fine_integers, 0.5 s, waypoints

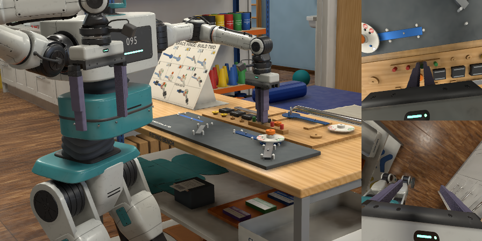R 303 -319 239, 0 0 -100, 0 -100 0, 128. L 308 517 47, 0 1 -100, -91 40 0, 11. Base. Camera 1107 -1222 522, -53 81 -24, 84 54 -4
30330,-31894,23922,31415,-31,8,12800,30791,51696,4707,-17121,26267,74,1127,0,0,0

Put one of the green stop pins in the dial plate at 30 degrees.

30323,-31904,23926,31417,-31,11,12800,32461,49483,9779,-19626,24529,81,26,0,1,0
